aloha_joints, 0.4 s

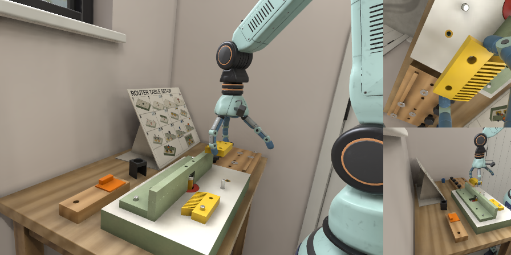R joints 31 -5 128 4 52 -27, 246 -159 118, -9 1 -100, 99 -10 -9, 136, tips 0 -112 126, 52 25 147, -52 25 147. Torso joints 171. Base. Camera 167 481 312, 29 -93 -23, -94 -32 10
[0.538, -0.083, 2.241, 0.075, 0.905, -0.479, 0.96, 0.000, -0.112, 0.126, 0.052, 0.025, 0.147, -0.052, 0.025, 0.147, 0.171, 0.000, 0.000, 0.000]

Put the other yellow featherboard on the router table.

[0.446, -0.122, 2.407, 0.081, 0.779, -0.400, 0.85, 0.000, -0.112, 0.126, 0.034, 0.023, 0.147, -0.034, 0.022, 0.147, 0.171, 0.000, 0.000, 0.000]
